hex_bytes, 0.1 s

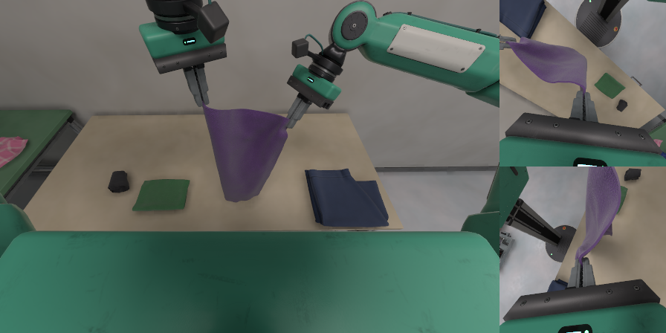R 106 309 336, -42 86 -28, -54 2 84, 3. L -98 210 298, -1 100 1, -87 -1 -49, 2. Base. Head 0 57. Camera 1547, 0 84 54, 100 0 0

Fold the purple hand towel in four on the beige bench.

8207CA7C77CF7AF868FFA80582681C7FE81E71EFFF800800800800800
